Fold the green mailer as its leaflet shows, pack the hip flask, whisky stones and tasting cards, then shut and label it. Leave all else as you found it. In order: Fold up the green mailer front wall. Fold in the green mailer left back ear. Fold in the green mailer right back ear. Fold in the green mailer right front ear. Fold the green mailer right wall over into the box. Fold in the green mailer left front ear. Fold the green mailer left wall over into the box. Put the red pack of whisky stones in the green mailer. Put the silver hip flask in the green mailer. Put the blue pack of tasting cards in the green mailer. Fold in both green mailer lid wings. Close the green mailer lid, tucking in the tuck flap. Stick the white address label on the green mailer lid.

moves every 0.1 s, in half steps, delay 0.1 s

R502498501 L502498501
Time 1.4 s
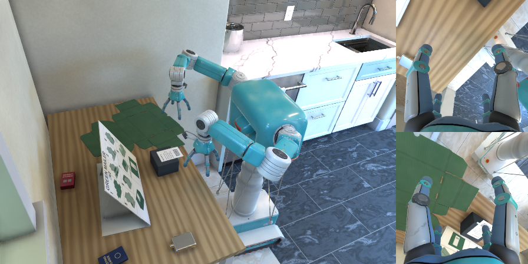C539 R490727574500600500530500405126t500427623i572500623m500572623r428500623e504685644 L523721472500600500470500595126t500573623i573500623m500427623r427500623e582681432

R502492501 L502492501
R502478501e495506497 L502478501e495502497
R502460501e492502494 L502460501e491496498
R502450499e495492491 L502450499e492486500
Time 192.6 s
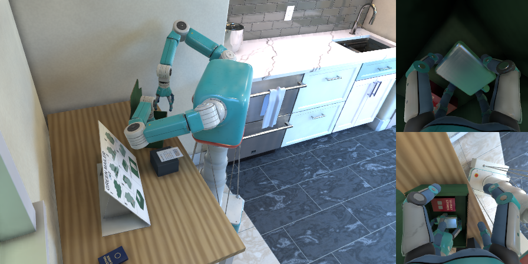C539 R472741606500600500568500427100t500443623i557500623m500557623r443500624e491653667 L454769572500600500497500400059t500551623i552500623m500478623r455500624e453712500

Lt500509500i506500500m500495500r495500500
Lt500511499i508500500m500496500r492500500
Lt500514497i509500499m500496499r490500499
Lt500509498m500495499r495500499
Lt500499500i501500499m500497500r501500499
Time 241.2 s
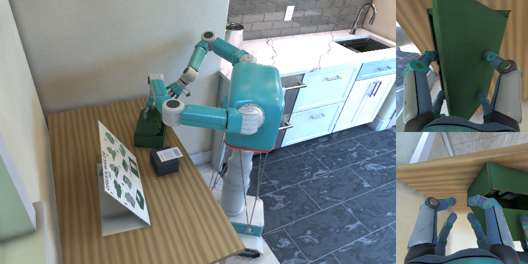C539 R474742624436576489464457417034t500476623i523500623m500524623r477500623e535674691 L461739577489599501429493430101t500556623i559500623m500441623r444500623e490686508

L512520497498500523500i487500501m500512501
L513520496500500523500m500512501
L516522497499500519500i493500501m500507501r508500501
L518520499t500497501i496500501m500503501r509500501e499502498
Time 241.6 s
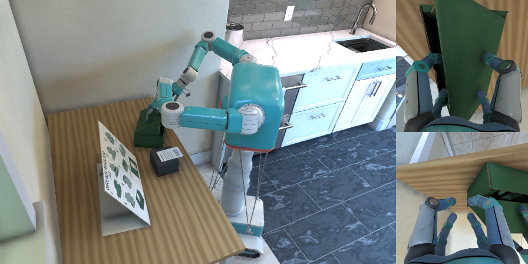C539 R474743624436576489464457417034t500476623i523500623m500524623r477500623e535674691 L463743577473596501431481430092t500554623i552500624m500448624r445500623e490687505

L522518498498500499500i498500500
L520512498t500493500i492500499m500508499r512500500
Lt500492500i490500499m500510499r514500500
Lt500491499i488500499m500512499r516500499
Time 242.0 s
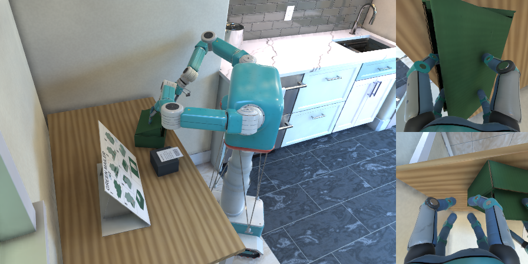C539 R474742624436576489464457417034t500476623i523500623m500524623r477500623e535675691 L466746577472596500432481430090t500553624i550500624m500449624r445500623e490687505

Lt500489499i487500499m500513499r519500499
Lt500488500i486500499m500514499r521500499
Lt500488499i487500498m500513498r521500498
Lt500492500i492500499m500508499r516500499
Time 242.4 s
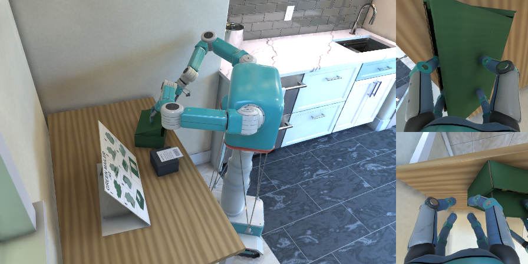C539 R474742624436576489464457417034t500476623i523500623m500524623r477500623e535675691 L466746577472596500432480430077t500547623i542500623m500457623r450500623e490687505

L501502498498502486500t500496500i497500500m500503500r511500500
L498502499498500471500t500507502i510500502m500491502r499500502
L500504500498500465500t500515501i521500501m500479501r487500501
L506508500500500471500t500518500i522500499m500478499r483500500
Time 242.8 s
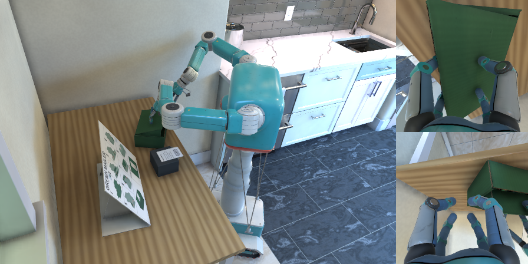C539 R474742624436576489464457417034t500476623i523500623m500524623r477500623e535675691 L466746577483599500430488430082t500549624i547500625m500453625r450500623e490688506

L515510500498502480500t500517498i519500497m500482497r483500499
L520508498t500514497i510500498m500491498r488500498
L523508500499500490500t500510497i503500499m500497499r492500498
L521510500498500486500i499500500m500501500r497500500
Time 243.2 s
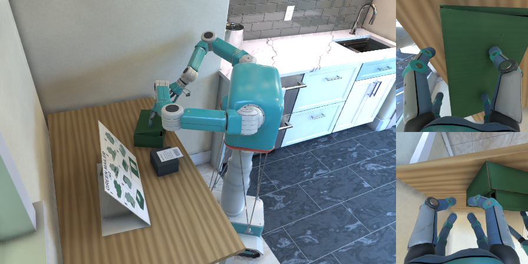C539 R474743624436576489464457417034t500476623i523500623m500524623r477500623e535675691 L469748576494600500429496430124t500570622i567500623m500433623r430500622e490690506

L515514500499500482500t500501499r501500501
L511518501500500477500t500498500r504500502
L508516500499502482500t500496501r507500502
Lt500495503i497500501m500503501r507500503
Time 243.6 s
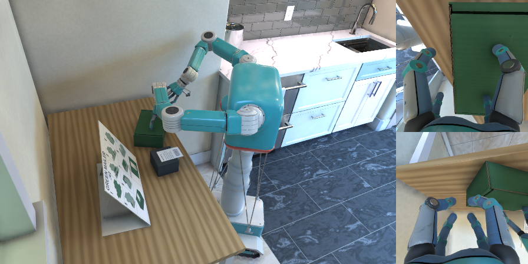C539 R474742624436576489464457417034t500476623i523500623m500524623r477500623e535675691 L471751576506600500429505430125t500572621i566500623m500434623r426500621e491694508

L504504501t500490504i491500502m500509502r514500505
Lt500486504i485500503m500515503r520500506
Rt500499500i501500500m500501500r499500500 Lt500482504i481500502m500519502r525500506
R498496515507488494500t500490500i510500500m500509500r490500500 L504488499t500474503i470500499m500530499r539500504
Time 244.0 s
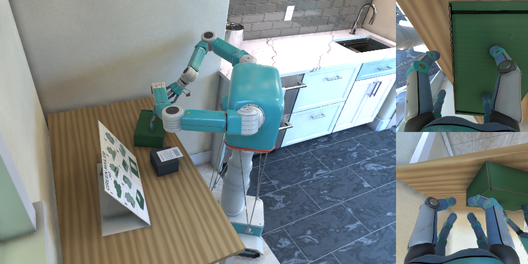C539 R474742624436576489464457417034t500476623i524500623m500524623r476500623e535675691 L471750577506600500429504430105t500566624i553500625m500447625r431500623e491693508

R492490536516470483500m500510500 L506464498t500465499i459500491m500541491r554500497
R486484552520460475500 L505446496496506499500t500469495i464500488m500537488r549500490
R485482554522454475500 L508444491490514507500t500468488i468500482m500532482r539500480
R487484554522454475500 L514462483480526516500t500476489i480500487m500520487
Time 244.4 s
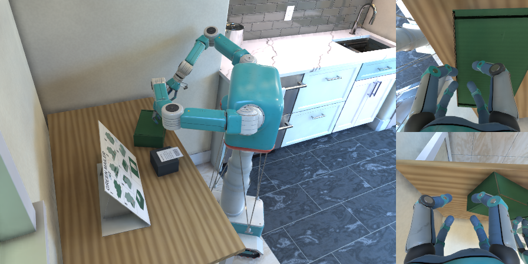C539 R471741634452586485482473405053t500467623i533500623m500533623r467500623e539665692 L472742576504600496425501434022t500525620i511500615m500489615r488500617e490688508

R487484554522454475500 L519480478473536522500t500524503i514500509m500486509r488500507
R487484554520454475500 L522490475470542525500t500525508m500482512e501464512
R486486552522452475500 L523494472469546528500t500513506
R487486550522452475500 L523496472469546530500t500491501i508500503r492500503
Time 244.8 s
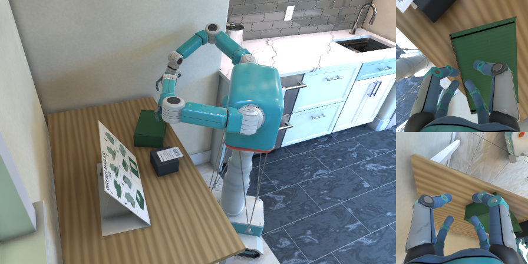C539 R469739644471595486507487401054t500466623i533500623m500534623r467500623e540662692 L475739571485597479413477456045t500539623i520500622m500480622r480500622e491683510

R485486550522452475500 L523498472469546530500t500488500e504470513
R486488552522452475500 L523500472469544528500t500493498i491500497m500509497r509500497e509454522
R486488552522454475500 L525500472469544528500t500486494i477500489m500523489r523500489e509456524
R492490538515466481500 L525500470469544530500t500498500i502500500m500498500r498500500e515450529
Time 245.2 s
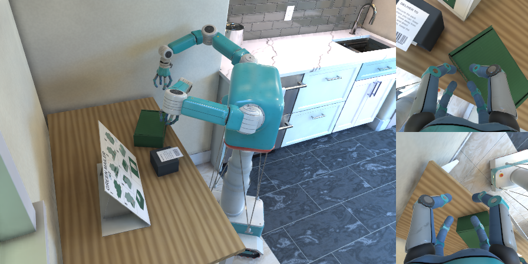C539 R466736657497600497543498410054t500466623i533500623m500534623r467500623e532664686 L480739564452582467414450500026t500524621i516500620m500484620r484500621e492673514

R496490516508484491500 L523498471471544529500i509500503m500491503e515454531
L515500481480528518500e511476522
L507496494e505488509
Le501500502
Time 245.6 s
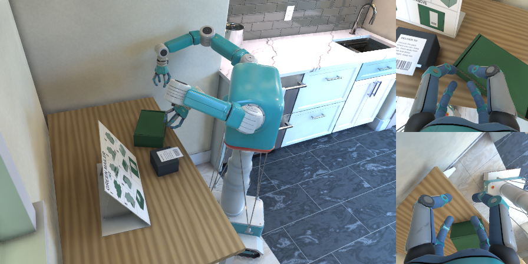C539 R465735659501600500549500413054t500466623i533500623m500534623r467500623e531665684 L482739560435569469424440525035t500525623i524500623m500476623r476500623e494666519

hold
hold
L505494496497502505500
R502498499501498502500 L507494494495508510500
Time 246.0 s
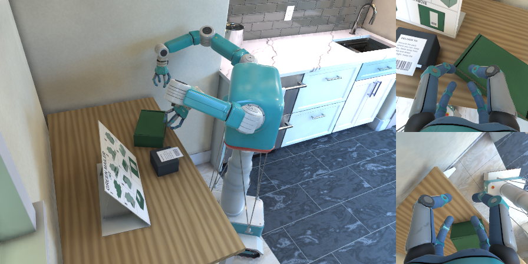C539 R465735659501600500549500413054t500466623i533500623m500534623r467500623e531664684 L482739560435569468424440525036t500525623i524500623m500476623r475500623e494666518

L514496483484522517500e518470532
L520498475474536526500e534450559
L523498471469544530500e538460568
L522500469469542528500e529486558
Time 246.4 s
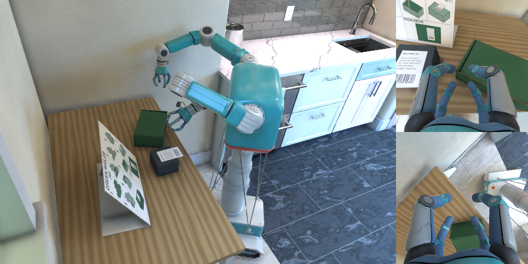C539 R465736659500600500550500413054t500466623i533500623m500534623r467500623e531664684 L485739556420554474441434547036t500525623i524500623m500476623r475500623e498660525

L513498480480526516500
R500498500
hold
hold
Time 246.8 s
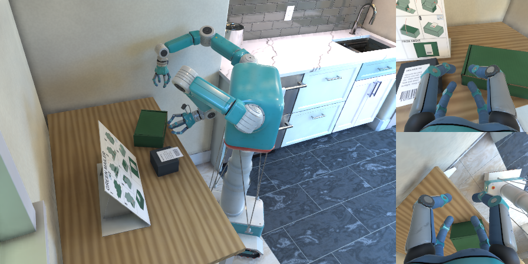C539 R465736660500600500550500413054t500466623i533500623m500534623r467500623e531664684 L486739553411542482457436564036t500525623i524500623m500476623r475500623e502658533

B500500501
L502498499 B496500510
B489500527
R505494496 B482500545
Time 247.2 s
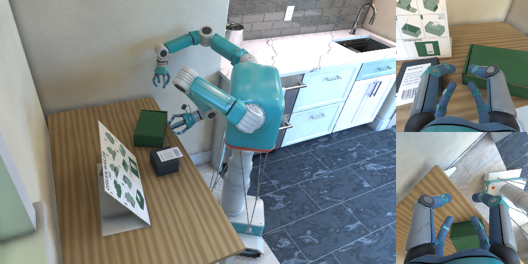C539 R464736656500600500552500415054t500466623i533500623m500534623r467500623e530664683 L489739550412543479454436562036t500525623i524500623m500476623r475500623e505658530

L507496496501500502500 B478501557
R501496498 B477502563
B479504564
B483505558
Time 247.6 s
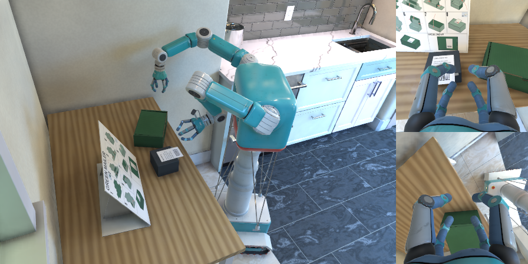C539 R463735640500600500562500422054t500466623i533500623m500534623r467500623e525664676 L500739538415542469448436556036t500525623i524500623m500476623r475500623e516659523

B489507544
hold
R498500501
R499500504 L497498503
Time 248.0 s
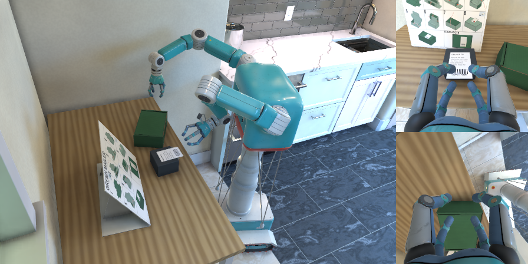C539 R459735628500600500569500428054t500466623i533500623m500534623r467500623e518664668 L506739530418542461443436551036t500525623i524500623m500476623r475500623e526659515

hold
hold
hold
hold
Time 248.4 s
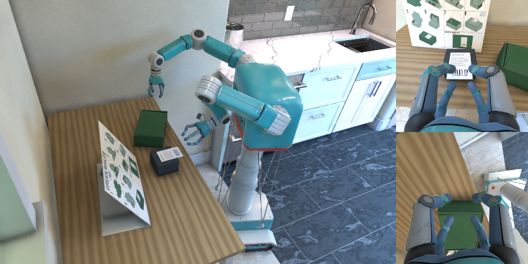C539 R459735628500600500569500428054t500466623i533500623m500534623r467500623e517664668 L506739530418542461443436551036t500525623i524500623m500476623r475500623e526659515

hold
hold
hold
L506520500 B500500500
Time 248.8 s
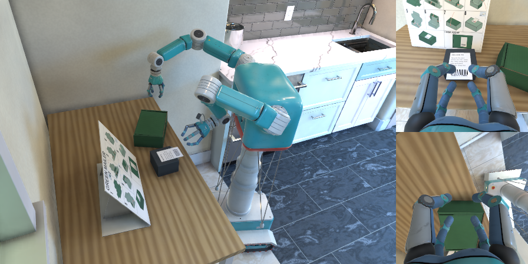C539 R459736628500600500569500428054t500466623i533500623m500534623r467500623e517664668 L506739530418542461443436551036t500525623i524500623m500476623r475500623e526659515

L511540501
L506548498
L504544499
L501542496
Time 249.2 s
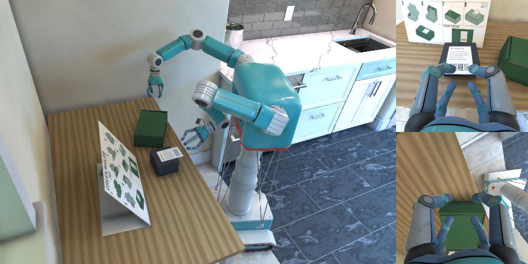C539 R458736628500600500569500428054t500466623i533500623m500534623r467500623e516665668 L506747530418542461443436551036t500525623i524500623m500476623r475500623e524665517

L493538496
R498498499 L493522496
hold
R504496499
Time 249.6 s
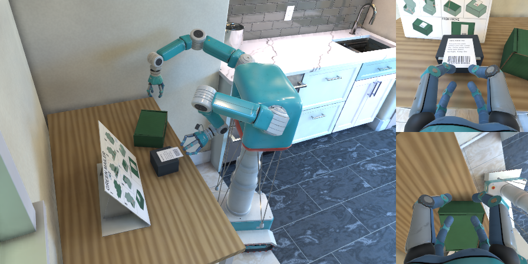C539 R459736628500600500569500428054t500466623i533500623m500534623r467500623e517665668 L505754529418542461443436551036t500525623i524500623m500476623r475500623e523672518

hold
L501498498
L495500491
L489502484
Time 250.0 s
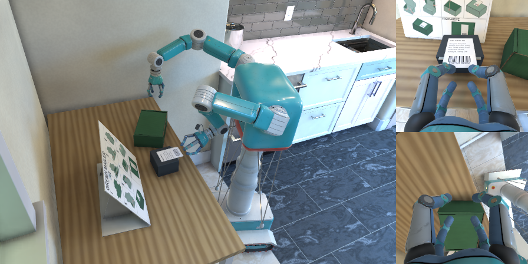C539 R459736628500600500569500428054t500466623i533500623m500534623r467500623e517665668 L505754529418542461443436551036t500525623i524500623m500476623r475500623e523672518

L485502484
L483500486500502500500
L482498489
L483496490
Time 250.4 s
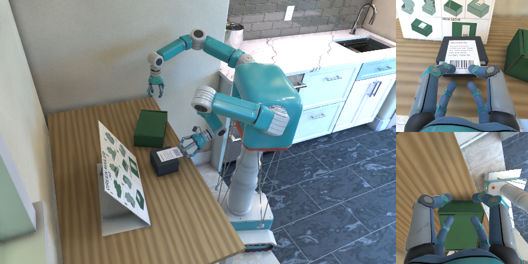C539 R459736628500600500569500428054t500466623i533500623m500534623r467500623e517665668 L502755526418542461443436551036t500525623i524500623m500476623r475500623e523671516

L483498490
L483498492
L490496495
L498496499
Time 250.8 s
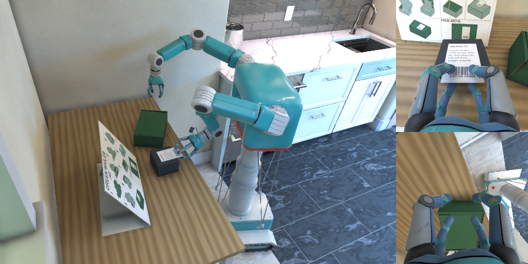C539 R459736628500600500569500428054t500466623i533500623m500534623r467500623e517664668 L497755524418542461443436551036t500525623i524500623m500476623r475500623e522670513

R502498501
hold
Lt500496500i496500500m500504500r504500500
Lt500495500i495500500m500505500
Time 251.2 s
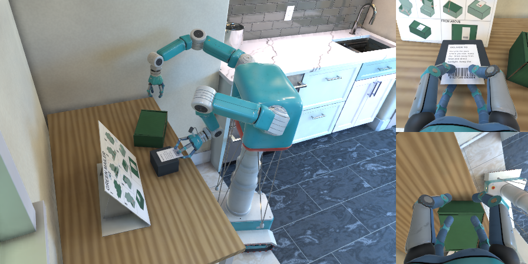C539 R459736628500600500569500428054t500466623i533500623m500534623r467500623e517665668 L497755524418542461443436551035t500524623i524500623m500476623r476500623e522670513

R502496501 Lt500495500i495500500r505500500
Lt500495500i495500500m500505500r505500500
Lt500495500i495500500m500505500r505500500
Lt500495500i495500500m500505500r505500500
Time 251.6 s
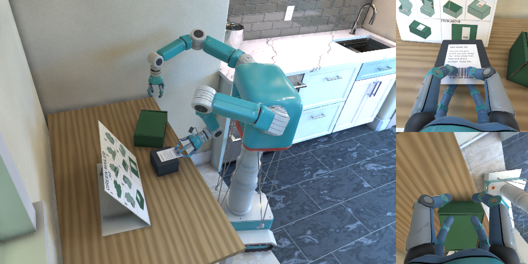C539 R459736628500600500569500428054t500466623i533500623m500534623r467500623e517665668 L497755524418542461443436551022t500518623i518500623m500482623r481500623e522670513

Lt500495500i494500500m500505500r505500500
Lt500495500i494500500m500505500r505500500
Lt500495500i494500500m500505500r505500500
Lt500498500i499500500m500505500r505500500
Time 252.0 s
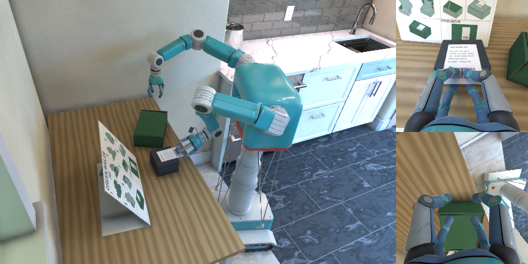C539 R459736628500600500569500428054t500466623i533500623m500534623r467500623e517664668 L497755524418542461443436551011t500512624i513500624m500487623r487500623e522670513

Lt500501500i500500499m500506500r505500500
Lm500506500r505500500
Lm500506499r506500499
Lm500506500r506500500
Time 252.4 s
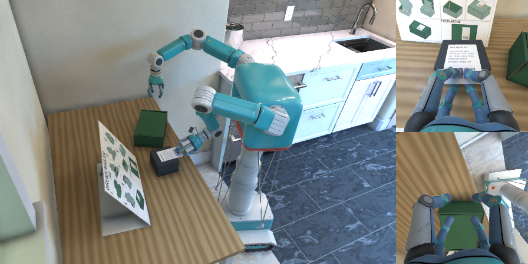C539 R459736628500600500569500428054t500466623i533500623m500534623r467500623e517665668 L497755524418542461443436551007t500513624i513500623m500493624r492500624e522670513

Lt500497499i496500499m500504498r504500498
Lt500493497i491500496m500509495r508500495
Lm500509494
Lt500494497i490500495m500510493r509500494
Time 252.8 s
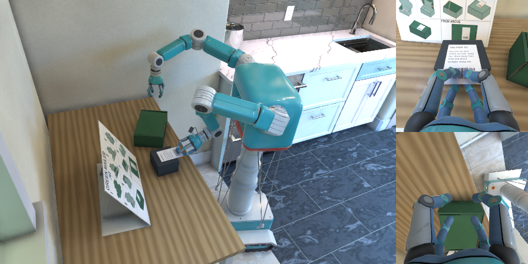C539 R459736628500600500569500428054t500466623i533500623m500534623r467500623e517665668 L497755524418542461443436551003t500510623i512500623m500494624r493500623e522670513

Lt500494496i489500494m500512492r511500493
Lt500493496i488500493m500513491r512500492
Lt500492496i487500493m500514491r513500492
L502498501t500492496i486500492m500515491r514500491
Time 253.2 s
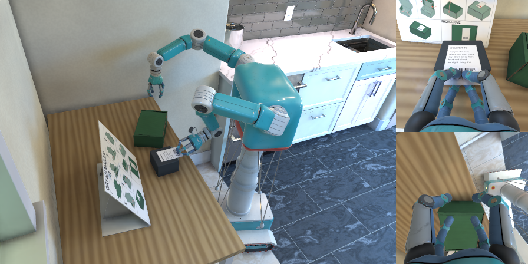C539 R459736628500600500569500428054t500466623i533500623m500534623r467500623e517665668 L497754524418542461443436551002t500509622i512500623m500494623r493500623e523670513

L502492501t500491495i485500491m500516489r515500490
L500482500i485500491m500517489
L496472499i486500492
L493464498t500494496i491500495m500514491r513500492
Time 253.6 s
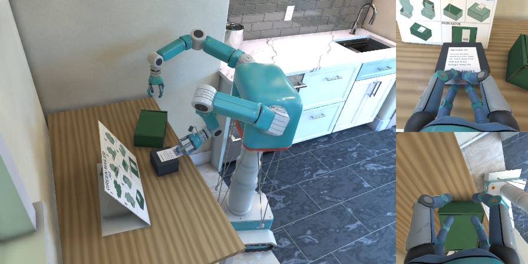C539 R459736628500600500569500428054t500466623i533500623m500534623r467500623e517665668 L497752524418542461443436551000t500508621i508500621m500494623r494500622e523667512

L490458495t500495498i494500497m500512493r511500494
L488458493t500494497i492500496m500514492r513500493
L490450495t500496498i494500497m500512493r511500494
L493442498
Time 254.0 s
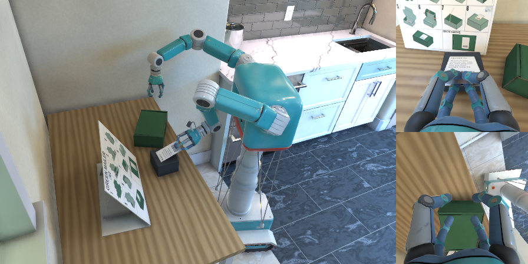C539 R459736628500600500569500428054t500466623i533500623m500534623r467500623e517665668 L494743522418542461443436551000t500508621i508500621m500494623r494500623e525658508

L489438512500502500500
L484442530500506500500t500495497i494501497
L473462558500512500500
L463486580500518500500
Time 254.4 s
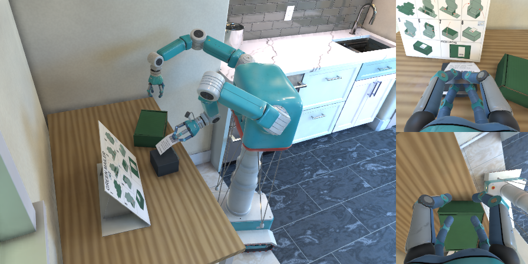C539 R459735628500600500569500428054t500466623i533500623m500534623r467500623e517664668 L490732529416542465445436554000t500508621i508500621m500494623r494500623e528649508

L458498591500520500500
L460498593500520500500
L460498593500520500500e496526528
L460498591500520500500i495501497e490534517
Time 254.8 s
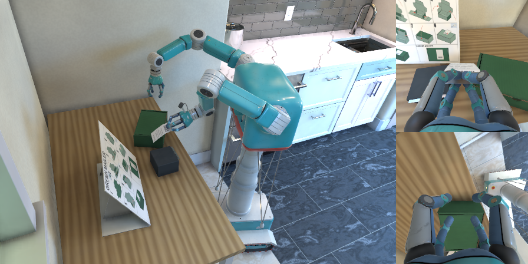C539 R459736628500600500569500428054t500466623i533500623m500534623r467500623e517665668 L481732549412542478454436561000t500508621i508500621m500494623r494500623e528653515

L458500591502520499500i494501497r512500493e487544512
L458500593502522501500t500493496i492501496m500514491r513500492e486548510
L460500593501522502500t500492495i491501495m500516490r515500491e486556510
L460498591500522500500i490501495r515500490e487562514
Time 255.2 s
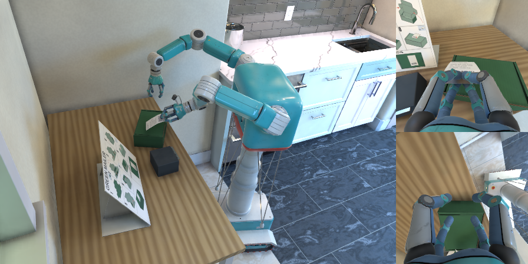C539 R459736628500600500569500428054t500466623i533500623m500534623r467500623e517665668 L473732567410542490462436567000t500507621i508500621m500494623r494500623e526660518

L460498593500520500500i490502494e491566513
L462496586501518502500i490502494e493572512
L478498552500512500500i490502494
L493496519i491502495
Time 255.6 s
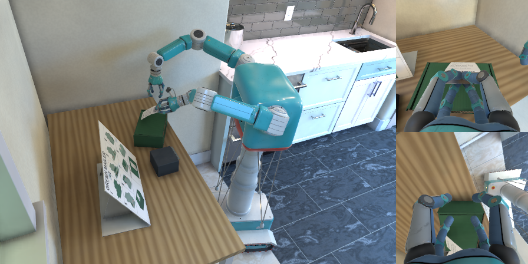C539 R459735628500600500569500428054t500466623i533500623m500534623r467500623e517665668 L464732585409543501471436571000t500507621i508500621m500494623r494500622e524674521

Lt500494496i493502496m500514491r513500492
L504498499502502501500t499495497i495502498m500512493r510500494
Li495502498
Li495502498
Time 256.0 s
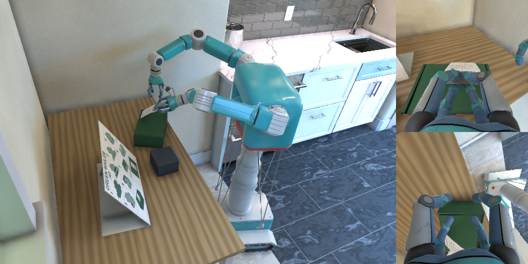C539 R459736628500600500569500428054t500466623i533500623m500534623r467500623e517664668 L464732586409542503472436571000t500507621i508500621m500494623r494500622e524676521

R499496496 L502498499i495502497r511500494
R489494484 L500510500498498501500i495502497e499522498
R477492469 L499524496498496501500t499495497i495502497e497540497
R470492461 L498528494500494500500t499495497i495503498e499540502
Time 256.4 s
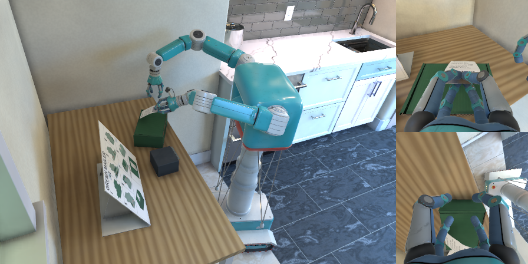C539 R457735626500600500569500428054t500466623i533500623m500534623r467500623e516665667 L464734586409542502472436571000t500507621i508500621m500494623r493500623e524678521

R472490460 L501524496t499495497i495503498
R474492460 L504520499t499495497i495503498
R476496459 L506516500t499495497i495503497
R481500456 L508516500t499495497i495503497
